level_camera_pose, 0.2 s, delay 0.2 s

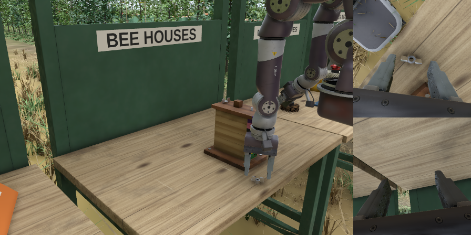R 453 401 1257, -37 77 52, -82 0 -58, 76. L 254 479 818, 0 100 0, -95 0 30, 56. Base. Camera 514, 0 34 94, 100 0 0
R613600564463577552418500442076 L563620454500600500405500530056 B500500500

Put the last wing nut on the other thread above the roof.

L564624454499600500405499532056
